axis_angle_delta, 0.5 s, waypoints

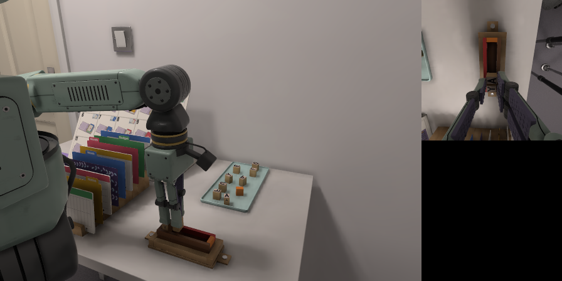R 497 -25 79, 4 0 -100, -100 -3 -4, 20. Base. Camera 116 -279 387, 86 40 -33, 42 -91 0

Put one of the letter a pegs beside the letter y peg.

position: 0.0 0.2 -0.8; gripper: 1.8
base: 0.0 0.0 0.0
